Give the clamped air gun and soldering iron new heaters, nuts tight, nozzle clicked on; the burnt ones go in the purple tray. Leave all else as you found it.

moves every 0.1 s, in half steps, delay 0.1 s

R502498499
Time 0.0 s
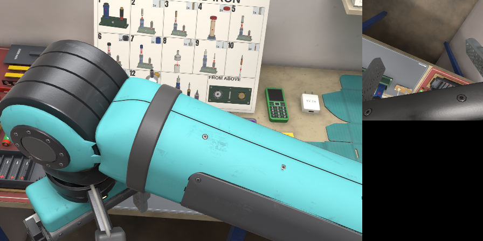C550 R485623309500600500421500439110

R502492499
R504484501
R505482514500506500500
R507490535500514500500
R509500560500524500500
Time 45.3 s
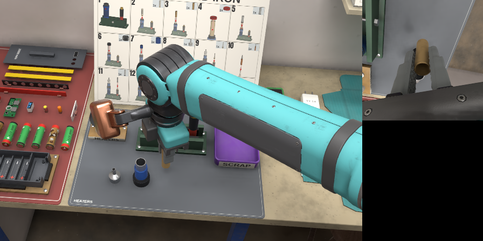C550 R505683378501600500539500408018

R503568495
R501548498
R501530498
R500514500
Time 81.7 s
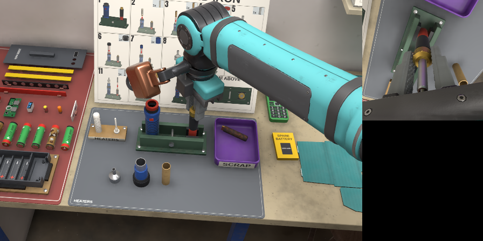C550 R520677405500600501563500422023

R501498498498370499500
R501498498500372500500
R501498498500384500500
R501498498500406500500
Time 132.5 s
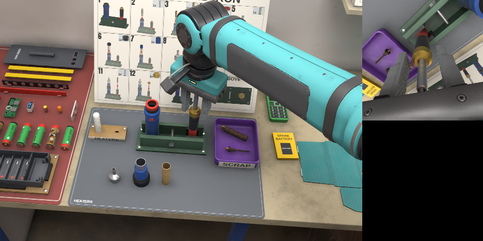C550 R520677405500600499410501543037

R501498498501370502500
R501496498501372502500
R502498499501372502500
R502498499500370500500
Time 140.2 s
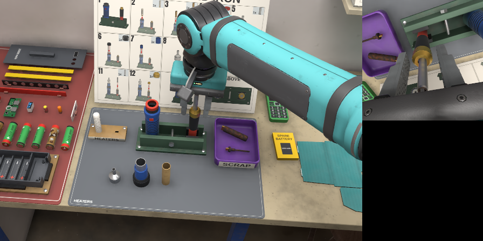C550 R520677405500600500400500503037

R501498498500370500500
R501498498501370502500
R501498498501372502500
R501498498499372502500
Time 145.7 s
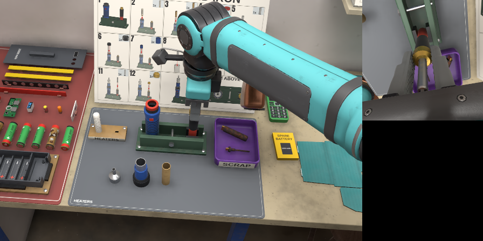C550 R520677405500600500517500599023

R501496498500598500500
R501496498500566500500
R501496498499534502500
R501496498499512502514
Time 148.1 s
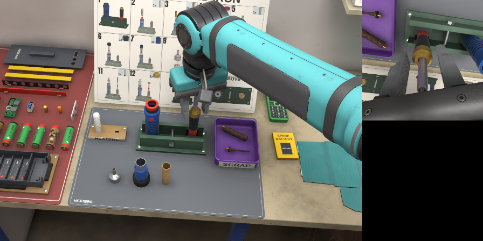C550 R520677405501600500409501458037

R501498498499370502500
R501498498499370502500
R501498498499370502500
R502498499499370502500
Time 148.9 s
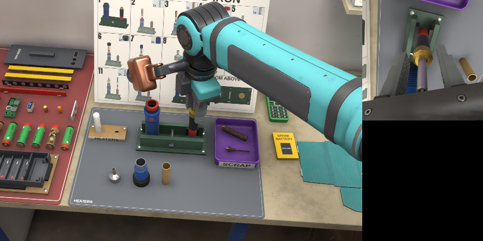C550 R520677405500600501549501413037

R502498501498370499500
R500498500498370499500
R501498498498370499500
R501498498500380500500
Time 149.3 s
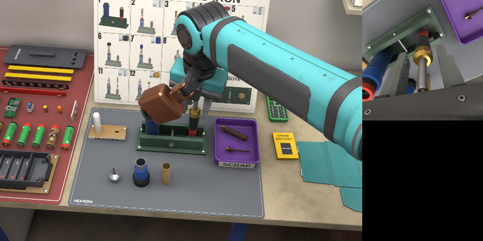C550 R520677405500600500597500477037

R501498498500396500500
R501498498500426500500
R501498498500460500500
hold
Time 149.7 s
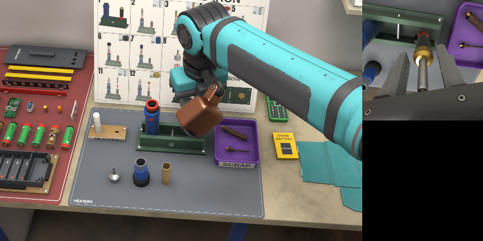C550 R520677405500600500593500536037

hold
hold
R501498498500502500477
hold
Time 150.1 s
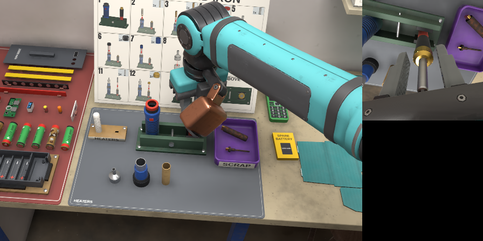C550 R520677405500600500592500539036

hold
hold
R501498498500504500500
R501498498500522500500
R501498498500548500500
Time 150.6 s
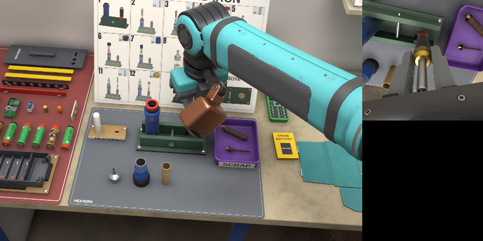C550 R520677405500600500593500537024

R501498498500582500500
R501498498500608500500
R499498498500622500500
R499496498500628500500
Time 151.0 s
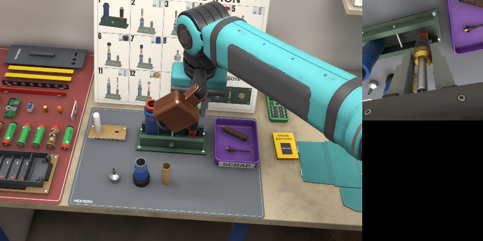C550 R520677405500600500599500484024

R499496498500628500500
R499496498500630500500
R499496498502628501500
R499496498502630501500
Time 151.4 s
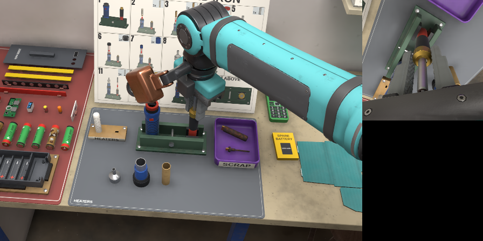C550 R520677405500600500556499417024

R501496498502628501500
R500496500500630500500
R501496498500630500500
R501496498500630500500
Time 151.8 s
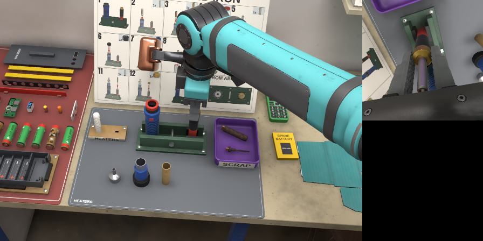C550 R520677405500600499479499402024

R501496498502630499500
R501498498501630498500
R501498498501630498500
R501498498500632500500
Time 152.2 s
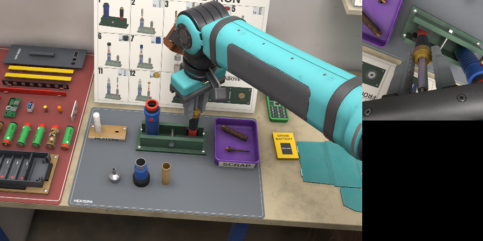C550 R520677405500600500414500448025

R501498496501630498500
R501498496501626498500
R499498498501608498500
R501498498500582500500
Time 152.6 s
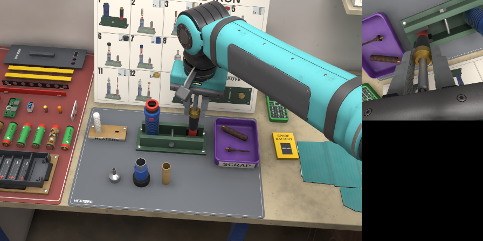C550 R520677405500600500403500526024

R500498500500550500500
hold
hold
hold
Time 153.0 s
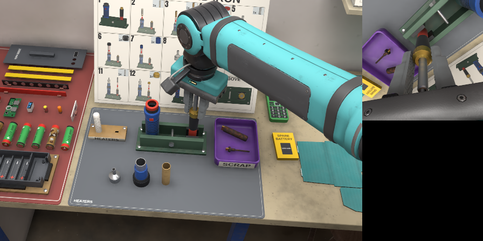C550 R520677405500600500415500553024

R499498498500500500513
hold
hold
hold
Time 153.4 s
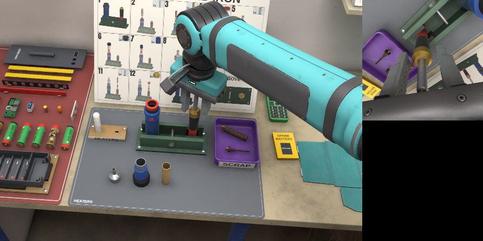C550 R520677405500600500415500553037

R502494499
R502482499500498500500
R502466499500494500500
R501440498500484500500
R498416499500474500500
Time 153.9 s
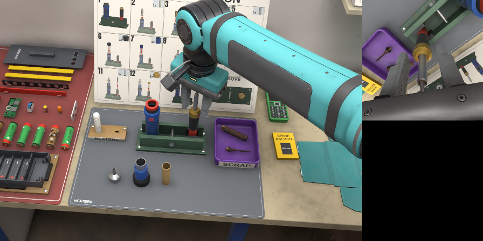C550 R520674405500600500414500551037

R492398500500464500500
R488392499500460500500
R482394499500456500500
R475398502500456500500
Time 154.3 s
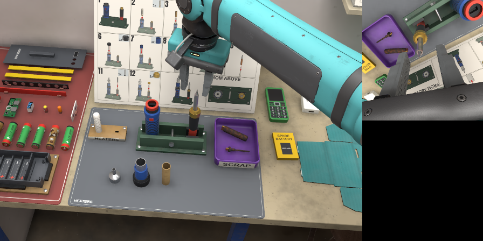C550 R518656405500600500405501531037

R462410502499456502500
R447426505499458502500
R431452504500458500500
R420480506500458500500
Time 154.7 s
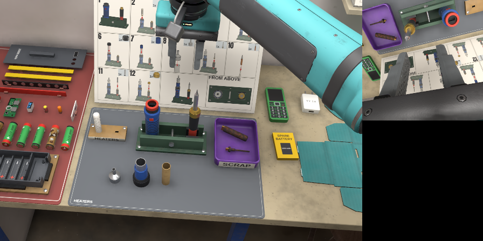C550 R511640406500600500400500504037

R418512505500458500500
R420532506499456502495
R424546505499456502500
R427554503499456502500
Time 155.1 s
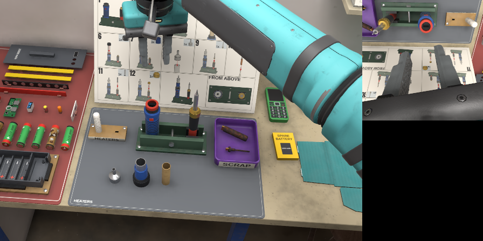C550 R496643407501600500403500476032

R433560503500458500500
R437564504500458500500
R439568505499458502500
R441574505499456502500
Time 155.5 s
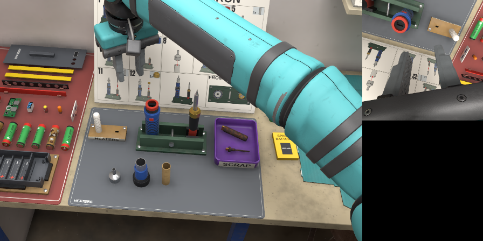C550 R483654408501600500413501451032

R441578503501456502500
R441580503501456502500
R443586504499458502500
R445588504499458502500
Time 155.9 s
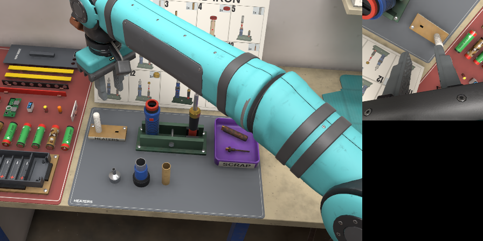C550 R472669409500600500430500429032

R451586504500464500500
R464578503500470500500
R479570501500482500500
R492562500501490502500
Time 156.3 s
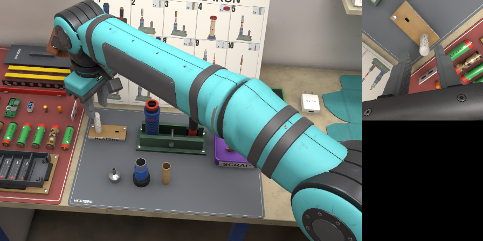C550 R464685410501600500448500415032

R501552498
R502542499
R502524501
hold
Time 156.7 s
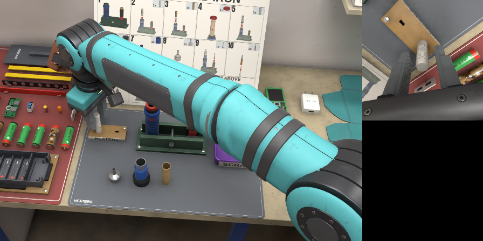C550 R463694410500600500450500413032

hold
hold
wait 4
R502496501500500500476
hold
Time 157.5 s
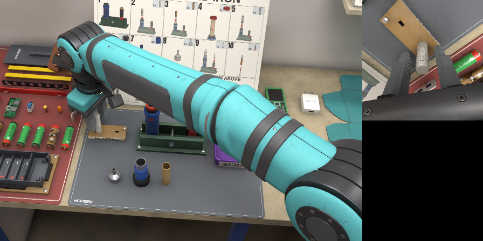C550 R463695410500600500450500414032

hold
R502498499
R502490499
R502476499
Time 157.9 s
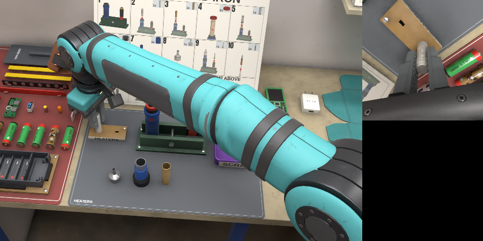C550 R463695410500600500450500414014

R502450499
R505420497498500499500
R515396498
R532384496
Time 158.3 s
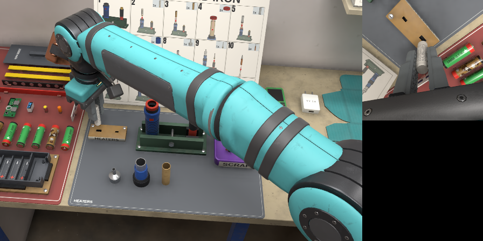C550 R464685410500600500450500414014

R553384493
R573390490
R587402490
R596414488
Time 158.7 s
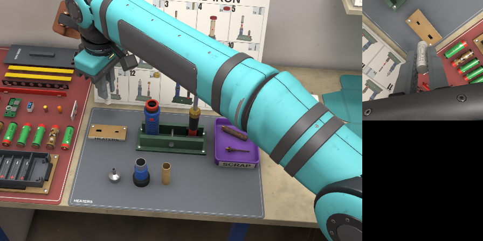C550 R473665409500600500450500414014

R601428487
R599444487
R582468488
R556492492
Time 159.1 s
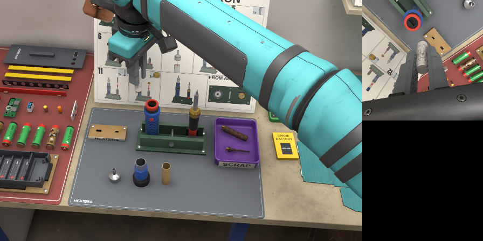C550 R491653407500600500450500414014

R530506496
hold
hold
hold
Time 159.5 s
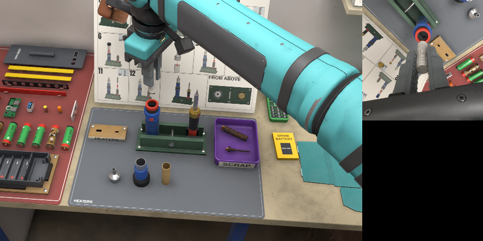C550 R496654406500600499450500414014

R501508498
R501520498502500501500
R501532498
R500536500
R502532501
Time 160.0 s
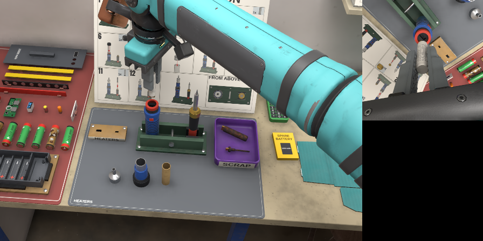C550 R496657406500600500450500414014

R502528501
R502522499
R501518498
R501516498
